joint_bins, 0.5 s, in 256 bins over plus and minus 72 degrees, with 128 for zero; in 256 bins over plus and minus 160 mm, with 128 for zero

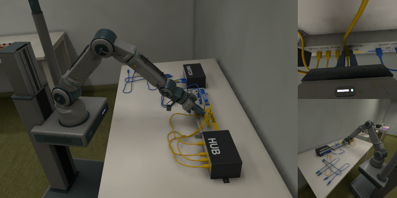R joints 9 39 17 103 16 -8 -31, 733 64 57, 72 14 -68, -21 98 -3, 13. Torso joints 408. Base. Camera 747 -990 816, -22 81 -54, 98 20 -8

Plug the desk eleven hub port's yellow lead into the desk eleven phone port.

128 125 128 131 128 128 128 64 128 128 128 128
